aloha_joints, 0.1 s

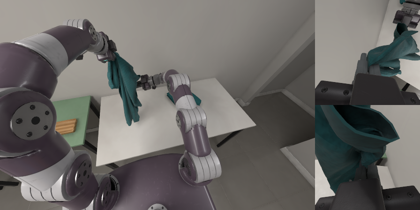R joints 1 62 4 63 -97 -72 26, 633 14 1316, 18 94 -28, 89 -3 45, 6. L joints -13 13 -10 92 2 37 -78, 567 68 1583, 72 -18 -67, -69 -7 -72, 7. Torso joints 991. Base. Camera 17 -17 1860, 60 -14 -79, -23 -97 0
[-0.229, 0.233, -0.178, 1.609, 0.026, 0.641, -1.369, 0.07, 0.015, 1.075, 0.071, 1.105, -1.691, -1.265, 0.446, 0.07, 0.991, 0.000, 0.000, 0.000]

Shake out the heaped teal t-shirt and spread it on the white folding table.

[-0.224, 0.230, -0.177, 1.612, 0.025, 0.641, -1.373, 0.05, 0.010, 1.015, 0.085, 1.137, -1.599, -1.171, 0.340, 0.05, 0.992, 0.000, 0.000, 0.000]
